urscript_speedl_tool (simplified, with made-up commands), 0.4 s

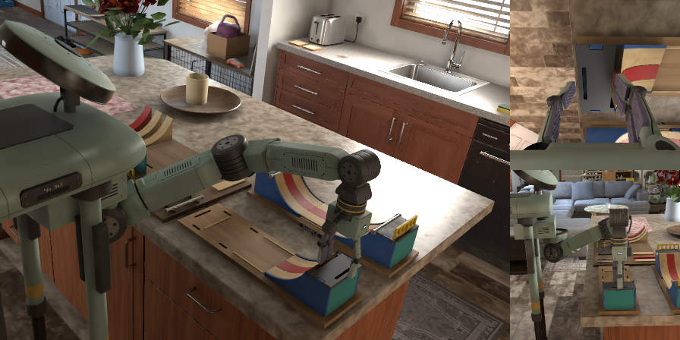R 268 715 962, 0 100 -1, -72 1 69, 65. Base. Camera 837, 5 46 89, 99 -10 0

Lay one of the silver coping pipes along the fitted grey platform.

speedl(in_tool([0.001, 0.021, -0.041, 0.00, 0.00, 0.00]), a=5)
rq_move(117)
set_base([0.000, 0.000, 0.000])
